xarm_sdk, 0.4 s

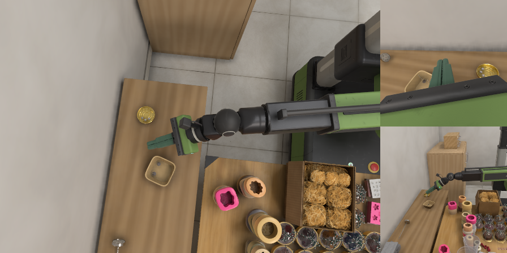R 241 -857 103, 28 -82 -50, -95 -33 1, 0. Camera 314 -737 964, -17 -1 -99, -11 99 1
arm.set_servo_cartesian([240.7, -856.7, 103.4, 179.4, -59.7, -70.5])
arm.set_gripper_position(2)

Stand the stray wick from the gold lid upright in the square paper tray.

arm.set_servo_cartesian([317.5, -824.5, 103.2, 179.9, -59.7, -60.8])
arm.set_gripper_position(0)
